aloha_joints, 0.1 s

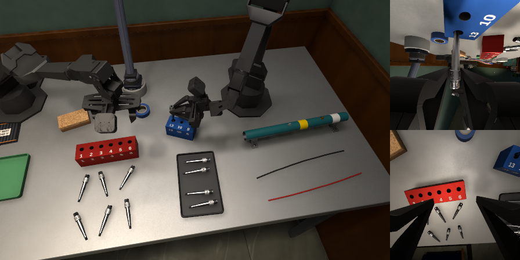R joints 64 49 23 1 112 62, 292 14 172, -4 -5 -100, -4 100 -5, 66. L joints 31 -4 148 93 62 -141, 207 172 117, -18 -92 -35, 98 -19 -1, 16. Camera 739 224 766, -56 3 -82, 4 100 1
[0.540, -0.066, 2.583, 1.628, 1.085, -2.461, 0.24, 1.117, 0.855, 0.393, 0.021, 1.957, 1.085, 1.00]

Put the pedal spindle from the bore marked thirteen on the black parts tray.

[0.540, -0.162, 2.538, 1.529, 1.072, -2.277, 0.18, 1.117, 0.855, 0.393, 0.021, 1.957, 1.085, 1.00]
